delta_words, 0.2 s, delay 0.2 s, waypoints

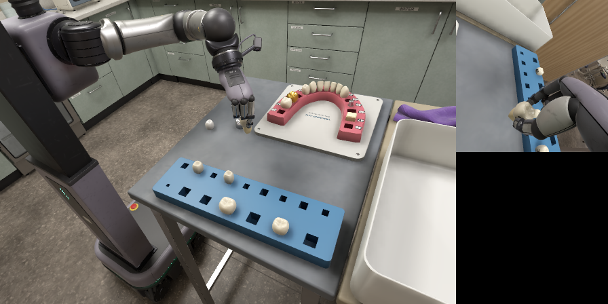R -6 353 491, 0 100 0, 27 0 -96, 14, tips 13 21 105, 13 56 106, 6 38 53, -8 35 48. Base. Camera 477, -9 67 74, 99 13 0

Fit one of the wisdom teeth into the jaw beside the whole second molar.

R right 68 down 1 away 95 ccw 29 close 14t501513497i501488497m500500500r499501499 B500500500
